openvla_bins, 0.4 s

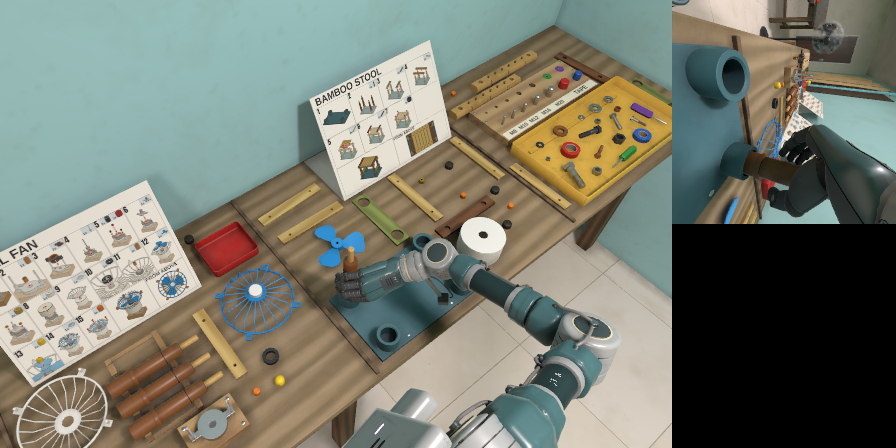R 39 130 1257, -60 -8 79, -68 57 -46, 46, tips 15 16 124, 21 77 126, 4 77 125, -13 78 121, -28 79 109. Base. Camera 1181, 0 -61 -80

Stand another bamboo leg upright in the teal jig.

133 129 122 128 128 128 107 128 131 128 128 126 127 129 128 128 128 125 128 128 125 128 128 128 128
